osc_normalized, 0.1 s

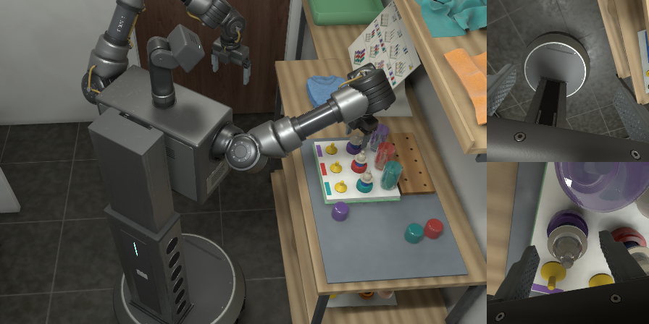R 525 -444 96, 0 0 -100, -41 -91 0, 68. L 387 -9 286, 0 0 -100, 0 -100 0, 110. Base. Camera -781 -737 1458, 56 32 -76, 52 -85 2

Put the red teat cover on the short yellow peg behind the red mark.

[0.000, -0.001, 0.030, 0.000, 0.000, 0.000, -0.24, 0.000, 0.000, 0.000, 0.000, 0.000, 0.000, -1.00, 0.000, 0.000, 0.000]
